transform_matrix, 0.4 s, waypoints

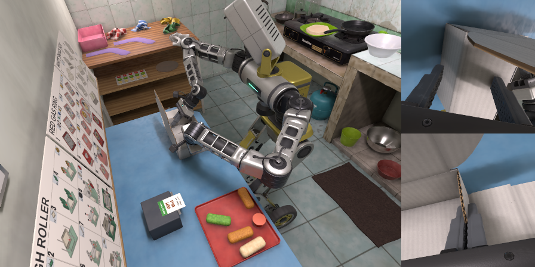R 457 -181 33, 74 0 -67, 0 -100 0, 2. L 444 57 98, 0 -60 -80, 1 -80 60, 65. Base. Camera 598 783 832, -20 -70 -68, -93 35 -9
right matrix: 0.669 -0.002 0.743 0.457 -0.002 -1.000 -0.001 -0.181 0.743 -0.001 -0.669 0.033; gripper: 0.002
left matrix: 1.000 0.006 0.003 0.444 0.006 -0.798 -0.603 0.057 -0.001 0.603 -0.798 0.098; gripper: 0.065
base: 0.000 0.000 0.000

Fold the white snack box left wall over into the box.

right matrix: 0.657 0.008 0.754 0.458 0.005 -1.000 0.006 -0.180 0.754 0.000 -0.657 0.030; gripper: 0.000
left matrix: 0.998 -0.022 0.059 0.443 0.011 -0.862 -0.507 0.028 0.062 0.507 -0.860 0.072; gripper: 0.059
